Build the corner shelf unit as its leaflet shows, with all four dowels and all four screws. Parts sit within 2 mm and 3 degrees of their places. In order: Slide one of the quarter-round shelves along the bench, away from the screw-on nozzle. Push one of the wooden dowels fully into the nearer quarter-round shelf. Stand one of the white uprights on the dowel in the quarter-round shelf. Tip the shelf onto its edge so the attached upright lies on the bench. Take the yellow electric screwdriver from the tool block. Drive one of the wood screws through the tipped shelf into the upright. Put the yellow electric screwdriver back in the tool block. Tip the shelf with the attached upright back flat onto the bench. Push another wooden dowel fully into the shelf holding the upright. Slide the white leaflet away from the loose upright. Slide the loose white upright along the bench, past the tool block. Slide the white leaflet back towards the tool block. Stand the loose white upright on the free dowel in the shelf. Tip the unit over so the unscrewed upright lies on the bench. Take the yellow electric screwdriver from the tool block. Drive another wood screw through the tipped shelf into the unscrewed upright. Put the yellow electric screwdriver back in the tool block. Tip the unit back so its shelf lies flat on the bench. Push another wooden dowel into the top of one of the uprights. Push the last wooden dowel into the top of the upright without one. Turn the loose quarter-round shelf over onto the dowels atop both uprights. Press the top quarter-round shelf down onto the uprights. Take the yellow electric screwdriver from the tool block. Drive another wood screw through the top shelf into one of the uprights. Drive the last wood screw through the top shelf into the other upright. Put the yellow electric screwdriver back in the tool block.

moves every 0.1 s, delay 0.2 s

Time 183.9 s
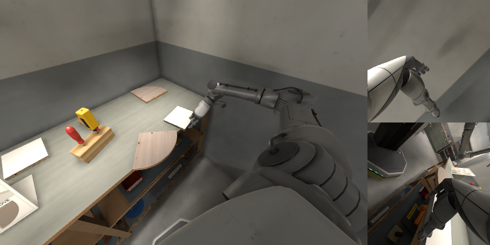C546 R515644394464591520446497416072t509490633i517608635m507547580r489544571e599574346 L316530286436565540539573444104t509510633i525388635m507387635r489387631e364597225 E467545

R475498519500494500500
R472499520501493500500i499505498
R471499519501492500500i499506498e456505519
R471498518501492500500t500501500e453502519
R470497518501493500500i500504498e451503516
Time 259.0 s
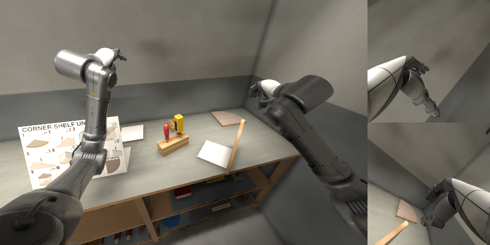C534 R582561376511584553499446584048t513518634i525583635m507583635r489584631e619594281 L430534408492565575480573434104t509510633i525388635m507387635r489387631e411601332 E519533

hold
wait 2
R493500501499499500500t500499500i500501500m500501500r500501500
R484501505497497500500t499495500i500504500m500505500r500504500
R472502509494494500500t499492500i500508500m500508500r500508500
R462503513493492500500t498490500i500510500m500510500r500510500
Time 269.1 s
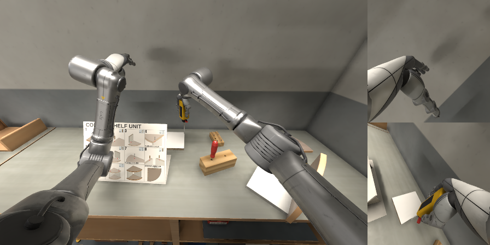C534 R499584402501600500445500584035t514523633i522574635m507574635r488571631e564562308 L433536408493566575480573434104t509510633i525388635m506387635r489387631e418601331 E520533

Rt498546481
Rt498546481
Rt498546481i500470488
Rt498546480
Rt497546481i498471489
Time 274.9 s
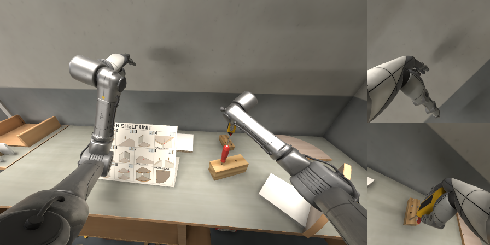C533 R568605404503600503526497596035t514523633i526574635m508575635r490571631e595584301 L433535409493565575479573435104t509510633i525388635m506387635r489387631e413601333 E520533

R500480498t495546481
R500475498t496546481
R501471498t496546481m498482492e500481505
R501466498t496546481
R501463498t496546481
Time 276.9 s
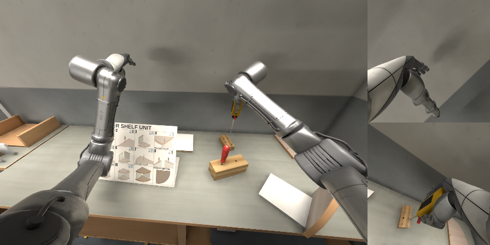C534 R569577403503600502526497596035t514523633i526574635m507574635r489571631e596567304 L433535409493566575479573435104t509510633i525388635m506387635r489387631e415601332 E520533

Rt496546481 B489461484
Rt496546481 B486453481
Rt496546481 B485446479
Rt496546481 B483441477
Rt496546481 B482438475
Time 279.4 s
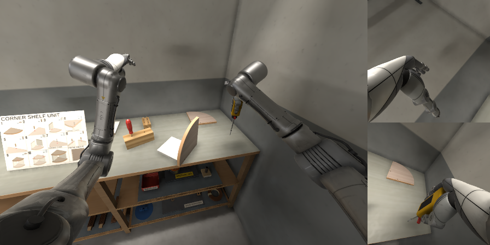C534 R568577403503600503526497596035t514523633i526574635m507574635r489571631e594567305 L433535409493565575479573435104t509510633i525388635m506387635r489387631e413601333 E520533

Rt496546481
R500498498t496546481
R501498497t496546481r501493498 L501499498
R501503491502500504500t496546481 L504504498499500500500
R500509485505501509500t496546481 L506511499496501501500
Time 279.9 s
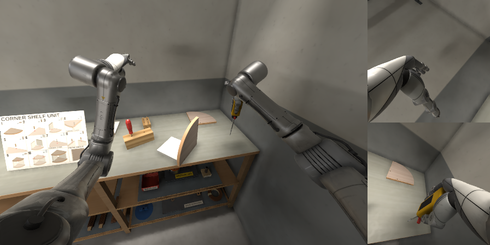C534 R568577404503600503526497596035t514523633i526574635m507574635r489571631e594567305 L433535409493565575479573435104t509510633i525388635m506387635r489387631e413601333 E520533

R499515479507501513500t496546481 L509519499494501501500
R499517475508501516500t496546481 L510525500492502501500
R498519473508501517500t496546481 L512530500491502502500
R498519473508501517500t496546481 L513533501490502502500
R498519474508501517500t496546481 L514536501489502502500
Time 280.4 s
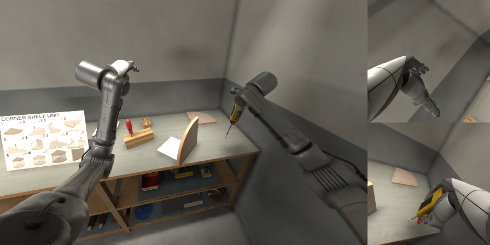C534 R567583396486598512528492596035t514523633i526574635m507574635r489571631e601582298 L436543409493571570477567429104t509510633i525388635m506387635r489387631e414604332 E520533

R498520474508501517500t496546481 L515538501489502502500
R498520474508501516500t496546481 L515537501489502502500
R497521474508500516500t496546481 L514536501489503502500
R497521474509500517500t496546481 L514537501489503502500
R497521474509501517500t496546481 L515537502489502501500
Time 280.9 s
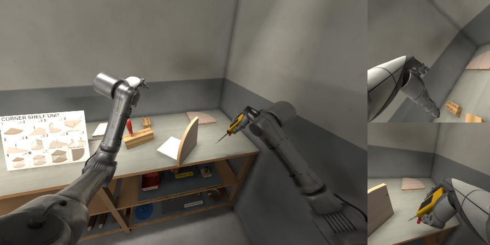C534 R564594384458586527534487593035t514523633i526574635m507574635r489571631e606608281 L443564410493583555472551419104t509510633i525388635m506387635r489387631e416610329 E520533

R497521474508501517500t496546481 L515537502489502501500
R497521474508501517500t496546481 L515538502489502502500
R497521474508501516500t496546481 L514538502489502502500
R497521475508501516500t496546481 L514537501489502502500
R497521475509501517500t496546481 L515537501489503502500
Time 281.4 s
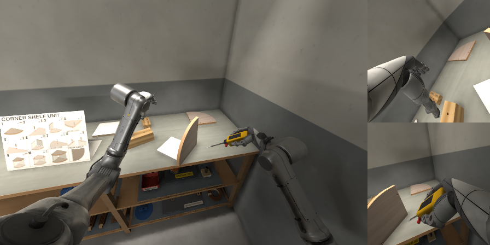C533 R562605371434564541540484590035t514522633i526574635m507574635r489571631e600631258 L451585411492593537467532411104t509510633i525388635m506387635r489387631e419615326 E520533

R496522475509501517500t496546481 L515538502490503502500
R496522475509501516500t496546481 L513538502490502501500
R495522475509501516500t496546481 L512539501491502501500
R494525476508500517500t496547481 L510539501493502501500
R492529477508500517500t496547481 L507540500495501501500
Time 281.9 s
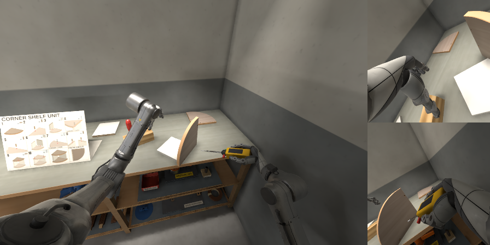C533 R559615359420534550547482587035t514522633i526574635m507574635r489571631e588646234 L458606412490598518463513408104t509510633i525388635m506387635r489387631e423619325 E520533

R489536482508501514500t496547481 L505540500497500501500
R486543489506501512500t496546481 L503538500498500500500
R485547498503500507500t496547481 L501535499
R485544505501500503500t496547481m500482493 L501532499
R488533506t496547481 L501526499
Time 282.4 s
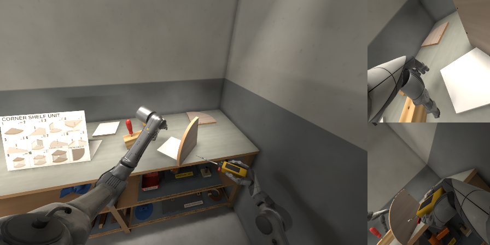C533 R554632350416503554553484583035t514522633i526574635m506574635r489571631e583650215 L461628413489599508461503408104t509510633i525388635m506387635r489387631e425625320 E520533

R492522504t496547481 L500518499
R496511502t496546481i496471488 L500508498
Rt496546481 L500502498
Rt496546481
Rt496547481
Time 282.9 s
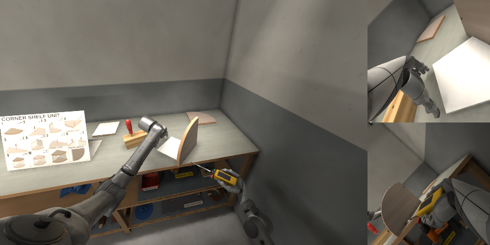C533 R548649352416500554553485583035t514522633i527573635m508574635r489571631e591647218 L462641413489599508461503408104t509510633i525388635m506387635r489387631e425629314 E520533

Rt496547481 L500498499
Rt496547481
R499498499t496546481
Rt496546481 L500498499
Rt496546481
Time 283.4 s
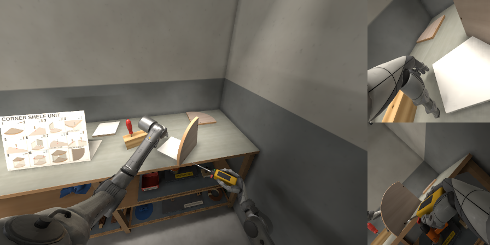C533 R548649352416501554553485583035t514523633i527573635m508574635r489571631e591648218 L461641413489599508461504408104t509510633i525388635m506387635r489387631e425629314 E520533

Rt496546481 L500498499
Rt496546481
Rt496546481
R498498501t496547481
R493499504t496546481
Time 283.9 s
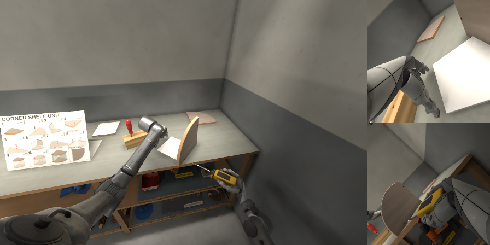C533 R548648352416501554553485583035t514522633i527573635m508574635r489571631e590648217 L461640413489599508461504408104t509510633i525388635m506387635r489387631e425629314 E520533

R488499506t496546481
R487499506499501500500t496546481
R487499506t496546481
R488499505t496546481
R490498504t496546481
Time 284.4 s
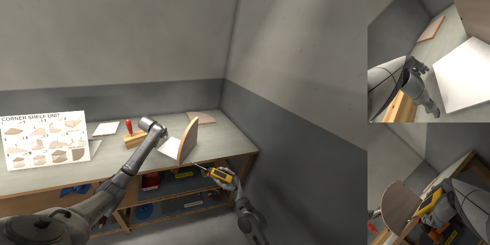C533 R543649355416501555554486583035t514522633i527573635m508574635r489571631e584650219 L461641413489599508461504408104t509510633i525388635m506387635r489387631e425629314 E520533

R495498502t496546481m498482492
Rt496546481
Rt496546481
Rt496546481i495471488
Rt496546481
R500499499t496546481
R498499500t496546481
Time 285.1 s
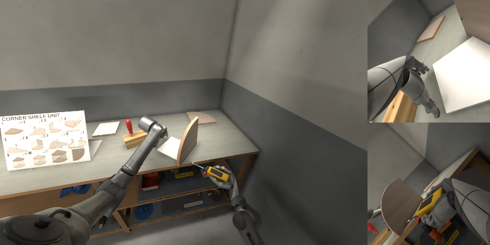C533 R540649357416501555554486583035t514522633i527573635m508574635r489571631e578651221 L461640413489599508461504408104t509510633i525388635m506387635r489387631e425629314 E520533

R496498502t496546481
R495498503t496546481
R495499502t496546481
R497499501t496546481
Rt496546481
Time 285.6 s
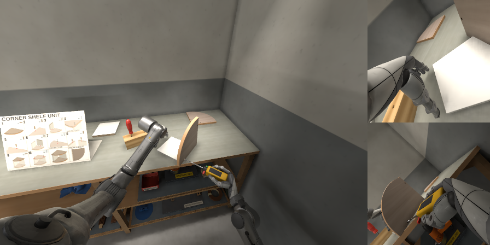C533 R538649358416501555554486583035t514522633i527573635m508574635r489571631e576651222 L461640413489599508461504408104t509510633i525388635m506387635r489387631e425629314 E520533

R500498499t496546481
Rt496546481
Rt496546481 L501499499
R499499499t496546481 L501505500500501501500
R498499500t496546481 L501512501
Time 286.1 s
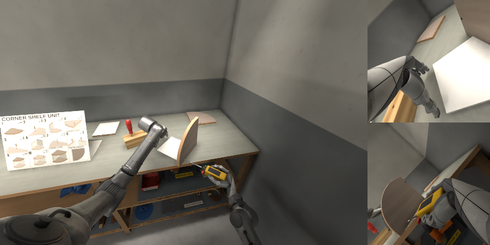C533 R537649358416501555554486583035t514522633i527573635m508574635r489571631e575651223 L461640413489599508461504408104t509510633i525388635m506387635r489387631e425629314 E520533

R497499501t496546481 L500516501501501500500
R497499501t497546481 L500516500
Rt497546481 L500510499
Rt497546481
R500498499t497546481
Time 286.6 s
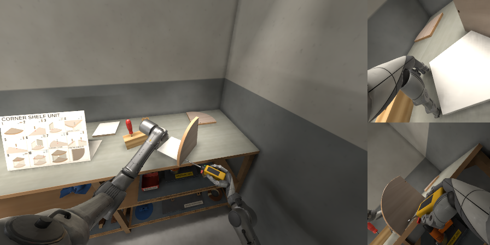C533 R536649359416501555554486583035t514522633i527573635m508574635r489571631e574651223 L462647414489599509460504409104t509510633i525388635m506387635r489387631e425631312 E520533

Rt497546481
Rt497546481
R498499500t497546481
R496499501t497546481
R495498502t497546481
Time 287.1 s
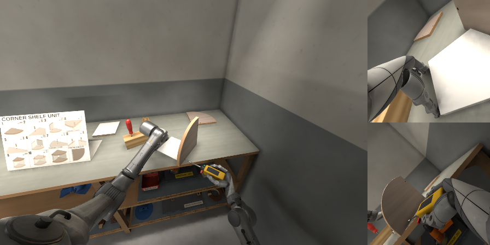C533 R536649359416501555554486583035t514522633i527573635m508574635r489571631e573652224 L462648414489599509460504409104t509510633i525388635m506387635r489387631e425631312 E520533

R495498503t497546481
R494498503t497546481
R494499503t497546481
R494499503t497546481 L501499498
R493498503t497547481
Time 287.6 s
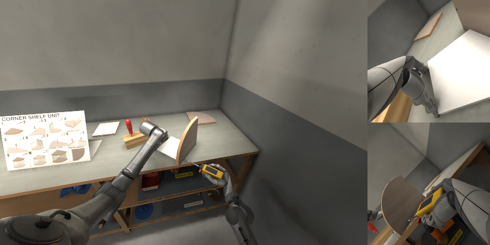C533 R533649361416501555554486583035t514522633i527573635m508574635r489571631e571652225 L461648414489599509460504409104t509510633i525388635m506387635r489387631e425631312 E520533

R492498503t497547481
R492498503t497547481
R492498503t497546481 L504500498500499500500t500501500
R491498503t497546481
R491498503t497546481 Li502500500
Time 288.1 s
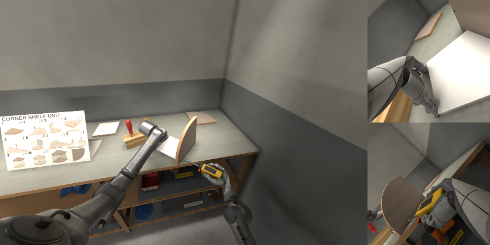C533 R532649362416501555554485583035t514522633i527573635m508574635r489571631e570652226 L461648414489599509459504409104t509510633i524388635m506387635r489387631e424631312 E520533

R491498503t506548479i495473489m498484494r499493498
R491498504t506548479
R491499504t506548479
Rt506548479 Li503500500
R491499503t506548479
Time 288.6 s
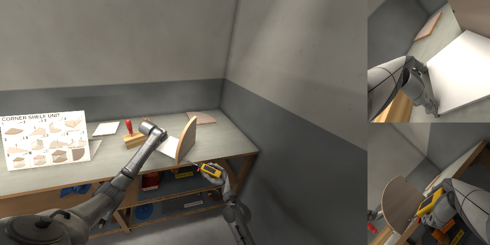C533 R531649362416501555554485583035t514523633i524574635m507574635r488571631e569652227 L460648415488599510458504409104t509510633i524388635m506387635r489387631e424631313 E520533

R491499504t506548479 Lt500502499
R491499504t506548479 Li504500500
R490498504t506548479
Rt506548479
Rt506548479
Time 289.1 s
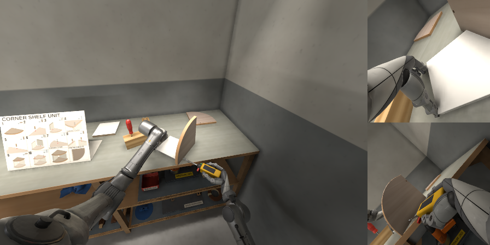C533 R531649363416501555554485583035t514523633i524574635m507574635r488571631e569652227 L460648415488599510458504409104t509509633i524388635m506387635r489387631e424631313 E520533

R490499503t506548479 Li504500500
Rt506548479 Lt500503499
R490499504t506548479
Rt506548479 Li505500500
Rt506548479 Lt500502499i505502500
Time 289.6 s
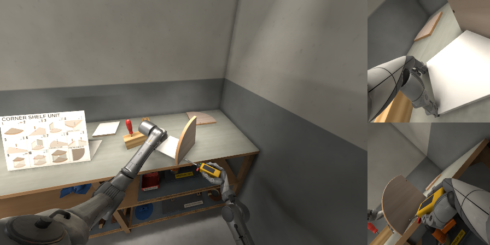C533 R530649363416501555554485583035t514523633i524574635m507574635r488571631e569652227 L460648415488599510458504409104t509509633i524388635m506387635r489387631e424631313 E520533

R490498504t506548479 Lt500500499i505503501
Rt506548479 Lt500499500i504505501
Rt506548480 Lt500497501i504507502
R490499504t506548479 Li504506502
Rt506548479 Li504507502
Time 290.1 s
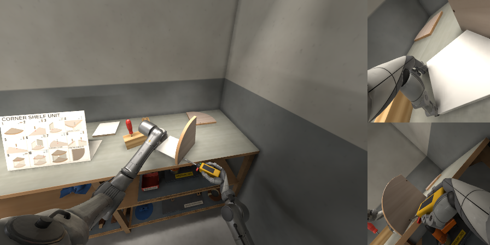C533 R530649363416501555554485583035t514523633i524574635m507574635r488571631e568652228 L460648415488599510459504409103t509508632i525389635m506387635r489387631e424631312 E520533

R490498503t506548479 Li504508502
R490498504t506548480 Li503509502
R490499504t506548480 L507500495t500498500i503510502
Rt506548480 Li503511503
R489498503t506548479 Li503512503
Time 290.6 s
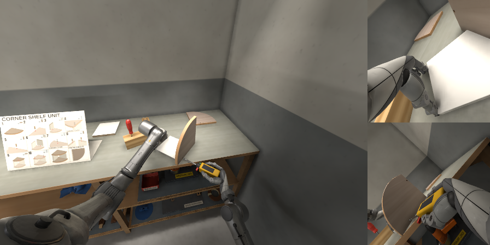C533 R529649364416501555554485583035t514523633i524574635m507574635r488571631e568652228 L460648415488599510459504409102t509508633i525391635m506387635r489387631e424631313 E520533

Rt506548479
Rt506548480 Li503509502
Rt506548480
R490499504t506548479 Li504507501
Rt506548479 Li504506501
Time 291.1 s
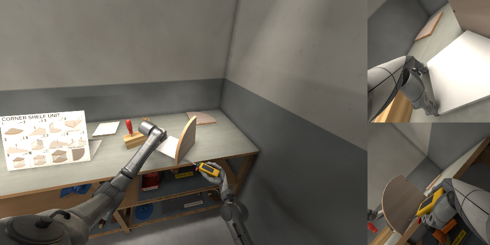C533 R529649364416501555554485583035t514523633i524574635m507574635r488571631e568652228 L460648415488599510459504409100t509508633i524395637m506387635r489387631e424631312 E520533

Rt506548480
Rt506548480
R490499504t506548480
Rt506548479
R490498504t506548480
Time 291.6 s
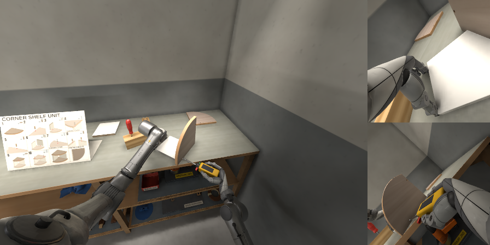C533 R529649364416501555554484583035t514523633i524574635m507574635r488571631e568652229 L460648415488599510459504409100t509508633i524394637m506387635r489387631e424631312 E520533

Rt506548480
Rt506548480
R490499504t506548480
R490499504t506548480
R489499504t506548480
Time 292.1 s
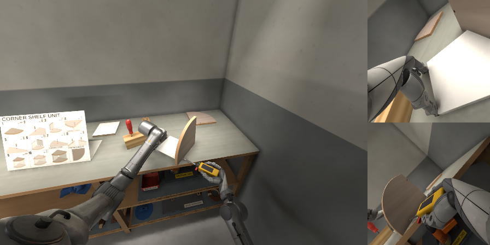C533 R529649364416501555554484583035t514523633i524574635m507574635r488571631e568652229 L460648415488599510459504409100t509508633i524394637m506387635r489387631e424631312 E520533

Rt506548480
Rt506548480
Rt506548480
Rt506548480
R490499504t506548480
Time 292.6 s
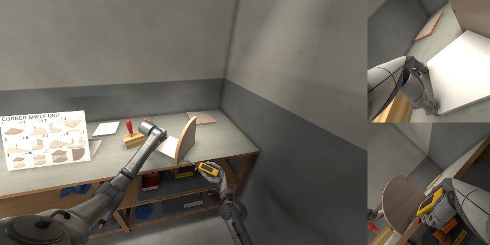C533 R528649364416501554554484583035t514523633i524574635m507574635r488571631e568652229 L460648415488599510459504409100t509508633i524394637m506387635r489387631e424631312 E520533

Rt506548480
R490499504t506548480
Rt506548480
R490499504t506548480
Rt506548480
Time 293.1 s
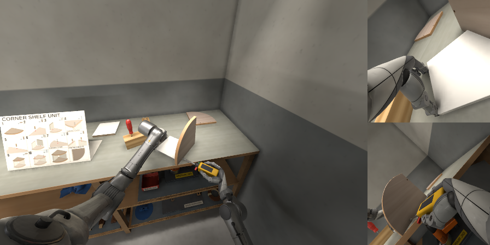C533 R528649364416501554554484583035t514522633i524573635m507574635r488571631e568652229 L460648415488599510459504409100t509508633i524394637m506387635r489387631e424631312 E520533

R490498504t506548480
Rt506548480
R490499504t506548480
Rt506548480
Rt506548480
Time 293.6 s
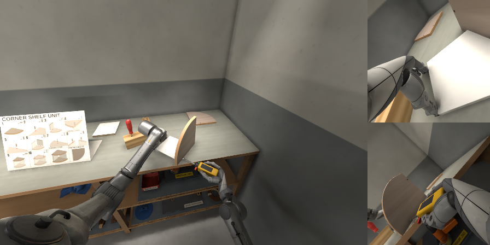C533 R528649365416501554553484583035t514522633i524573635m507574635r488571631e567652229 L460648415488599510459504409100t509508633i524394637m506387635r489387631e424631312 E520533

Rt506548480
Rt506548480
Rt506548480
Rt506548480
Rt506548480
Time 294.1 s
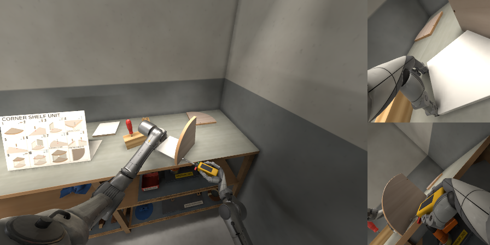C533 R527649365416501554553484583035t514522633i524573635m507574635r488571631e567652230 L460648415488599510458504409101t509508633i524394637m506387635r489387631e424631312 E520533

Rt506548480
Rt506548480
Rt506548480
Rt506548480
Rt506548480
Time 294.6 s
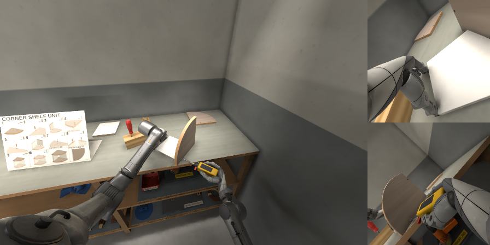C533 R527649365416501554553484583035t514522633i524573635m507574635r488571631e567652230 L460648415488599510458504409101t509508633i525395637m506387635r489387631e424631312 E520533

Rt506548480
Rt506548480
Rt506548480
Rt506548480
Rt506548480
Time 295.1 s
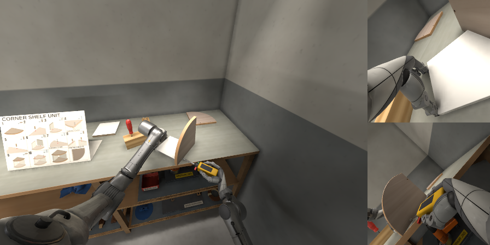C533 R527649365416501554553484583035t514522633i524573635m507574635r488571631e567652230 L460648415488599510458504409101t509508633i525395637m506387635r489387631e424631312 E520533

Rt506548480
Rt506548480
Rt506548480
Rt506548480
Rt506548480 Li503506501
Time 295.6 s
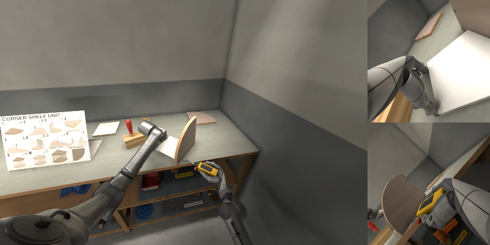C533 R527649365416501554553484583035t514522633i524573635m507574635r488571631e567652230 L460648415488599510458504409101t509508633i525395637m506387635r489387631e424631312 E520533

Rt506548480
Rt506548480
Rt506548480 Li503507502
Rt506548480
Rt506548480 Li503506501
